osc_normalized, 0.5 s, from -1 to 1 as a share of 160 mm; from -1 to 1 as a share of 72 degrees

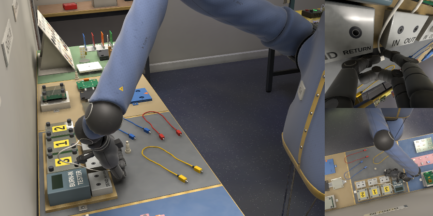R 713 -23 19, -20 -55 -81, 28 -83 49, 0, tips 0 -7 170, 15 18 179, -15 -25 119. Base. Camera 579 1049 720, -1 -91 -42, -100 2 -4

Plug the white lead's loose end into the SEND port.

[0.002, -0.002, 0.135, 0.000, 0.000, 0.000, 1.00, 0.000, 0.000, 0.000, 0.000, 0.000, 0.000, 0.000, 0.000, 0.000, 0.000, 0.000, 0.000]
